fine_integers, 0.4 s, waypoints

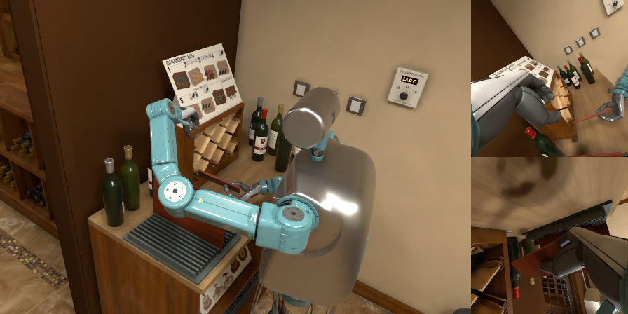R 403 -255 125, 96 5 26, 12 78 -62, 3, tips 16 36 125, 22 55 125, 3 54 125. L 495 -83 442, -12 -38 -92, -15 92 -37, 30, tips 15 -24 124, 21 -69 126, 5 -69 125. Base. Camera -20 944 1053, 27 -81 -52, -92 -37 10
40322,-25488,12506,-4845,12369,-5408,322,1575,3643,12474,2204,5532,12517,262,5399,12541,49462,-8296,44241,1897,-29352,5760,2978,1485,-2440,12411,2093,-6918,12558,465,-6919,12500,0,0,0

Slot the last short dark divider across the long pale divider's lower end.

40583,-27799,8592,-4879,14324,-7181,52,1671,5685,11677,2030,4276,11971,510,4485,12113,49474,-8308,44241,1897,-29354,5754,2937,1500,-2480,12410,2097,-6924,12556,470,-6851,12505,0,-4,3
